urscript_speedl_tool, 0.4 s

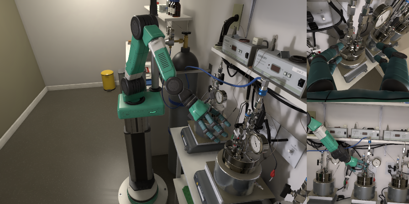R 251 460 543, 69 53 -49, -44 -23 -87, 78, tips 21 -42 147, 18 53 147, -18 53 147, -18 -53 147. Camera 792, -1 51 86, 100 3 0

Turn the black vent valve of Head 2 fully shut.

speedl(in_tool([0.009, 0.060, -0.125, 0.02, -0.03, 0.01]), a=5)
rq_move(75)
set_thumb([-0.004, -0.022, 0.000])
set_index([0.000, 0.000, 0.000])
set_middle([0.000, 0.000, 0.000])
set_ring([0.000, 0.000, 0.000])
